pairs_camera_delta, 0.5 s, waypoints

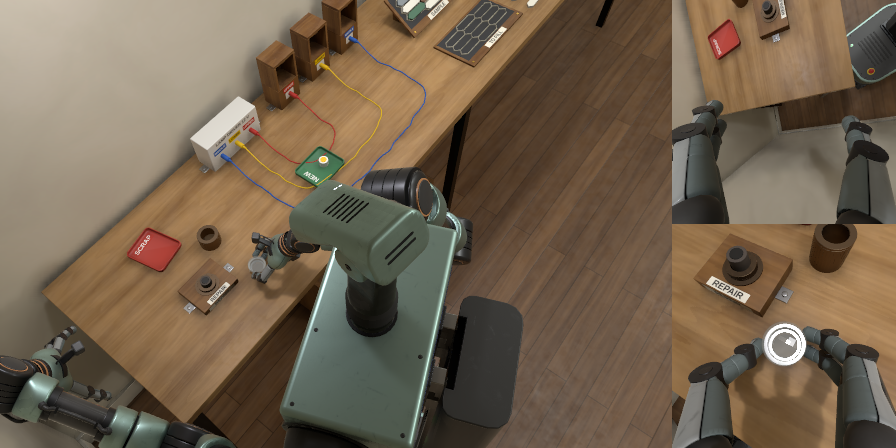R -198 105 1502, -57 36 74, 13 -85 51, 39, tips 0 -29 145, 12 28 146, -12 28 147. L -499 280 1168, 14 10 98, 59 79 -17, 126, tips 0 75 145, 12 -74 147, -12 -74 147. Base. Camera 1368, -5 -52 -85

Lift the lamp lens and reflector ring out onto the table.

R: position x=+1 y=+10 z=+17 rotation rx=+0.1 ry=+0.1 rz=+0.0 grip=-15 thumb thumb_x=+0 thumb_y=+12 thumb_z=-3 index index_x=+0 index_y=-9 index_z=-2 middle middle_x=+0 middle_y=-10 middle_z=-2 | L: position x=-1 y=+1 z=+0 | base forward=+0 left=+0 turn_left=+0.0
